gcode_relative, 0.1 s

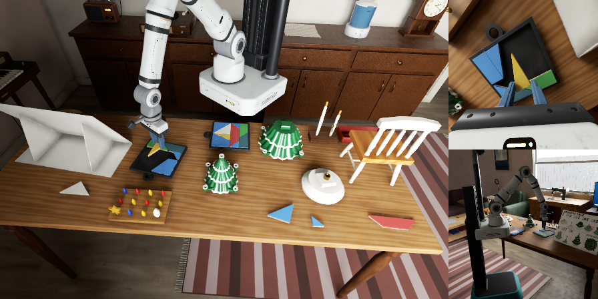R 524 43 74, 0 0 -100, 5 -100 0, 33. Base. Camera 890 721 774, -53 -47 -71, -68 74 2

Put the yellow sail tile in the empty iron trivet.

G91 G1 X3.0 Y7.7 Z-7.8 A0.1 B0.2 C-0.7 S23.2
